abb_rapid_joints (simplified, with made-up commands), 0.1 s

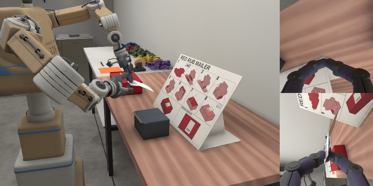R joints 66 63 -117 127 33 -10 -123, 410 -141 175, 66 74 -15, -14 -7 -99, 0, tips 0 -8 145, 0 4 146. L joints 104 -4 -107 86 -67 -4 73, 448 13 126, 33 -10 -94, 30 95 0, 0, tips 0 5 141, 0 -4 143. Torso joints 541. Base. Camera 227 -1120 502, 21 91 -35, 97 -22 0
T_ROB_R: MoveAbsJ [66.2,62.8,-117.0,126.6,33.4,-9.6,-122.6], v10, fine, tool0;
T_ROB_R: g_MoveTo 0.0;
T_ROB_R: Set_thumb [0.0,-7.6,145.1];
T_ROB_R: Set_index [0.0,4.3,146.0];
T_ROB_L: MoveAbsJ [104.5,-3.5,-107.0,85.8,-67.1,-4.3,72.8], v10, fine, tool0;
T_ROB_L: g_MoveTo 0.0;
T_ROB_L: Set_thumb [0.0,5.4,141.1];
T_ROB_L: Set_index [0.0,-4.3,142.9];
Set_torso [540.6];
Set_base [0.0,0.0,0.0];

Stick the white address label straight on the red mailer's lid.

T_ROB_R: MoveAbsJ [66.7,59.4,-115.3,127.4,32.6,-15.3,-121.8], v200, fine, tool0;
T_ROB_R: Set_thumb [0.0,1.6,140.5];
T_ROB_R: Set_index [0.0,-10.2,138.7];
T_ROB_L: MoveAbsJ [104.5,-3.6,-107.0,85.9,-67.2,-4.3,72.9], v10, fine, tool0;
T_ROB_L: Set_thumb [0.0,-2.0,136.7];
T_ROB_L: Set_index [0.0,9.2,134.9];
